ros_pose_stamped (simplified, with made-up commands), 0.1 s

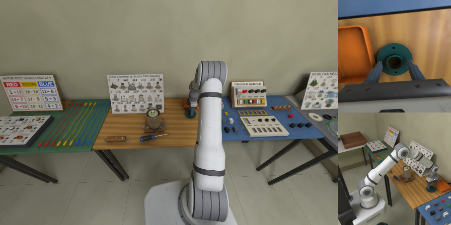R 637 -179 39, 0 0 -100, -98 18 0, 60. Base. Camera 3 133 710, 69 -15 -71, -21 -98 0
pose: {position: {x: 0.6370, y: -0.1793, z: 0.0395}, orientation: {x: 0.641, y: -0.767, z: -0.001, w: 0.000}}
gripper: {position: 0.0597}
base: {forward: 0.0000, left: 0.0000, turn_left: 0.000}

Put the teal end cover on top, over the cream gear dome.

pose: {position: {x: 0.6366, y: -0.1791, z: 0.0283}, orientation: {x: 0.641, y: -0.767, z: -0.001, w: 0.000}}
